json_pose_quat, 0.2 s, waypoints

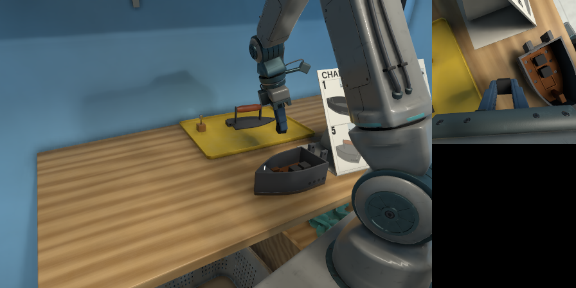R 451 -196 125, -14 -23 -96, -85 53 0, 24. Base. Camera -49 436 467, 70 -55 -46, -62 -79 0
{"arm": {"position": [0.451, -0.196, 0.125], "rotation": [0.121, 0.481, -0.866, 0.068], "gripper": 0.024}, "base": [0.000, 0.000, 0.000]}

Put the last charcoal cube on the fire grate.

{"arm": {"position": [0.407, -0.153, 0.122], "rotation": [0.117, 0.564, -0.814, 0.076], "gripper": 0.000}}
